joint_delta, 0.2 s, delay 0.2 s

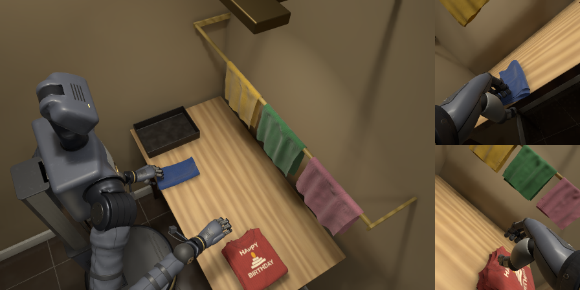R joints -39 37 7 126 24 -18 9, 397 -295 1003, 49 11 -87, 84 19 50, 44, tips 15 17 124, 21 76 125, 4 76 125, -13 76 122, -28 79 110. L joints -37 10 -21 99 -92 -22 98, 302 140 811, 42 -1 -91, -91 1 -42, 32, tips 15 -23 124, 21 -70 125, 4 -70 125, -12 -71 122, -28 -73 109. Torso joints 881. Base. Camera 99 -693 2248, 33 49 -81, 86 -50 4

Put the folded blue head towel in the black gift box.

R500500499499500500500501t500500500i500499500m500500500r500500500l500500500 L506512487494503487509501t500500500i500501500m500500500r500499500l500500500 B500500500
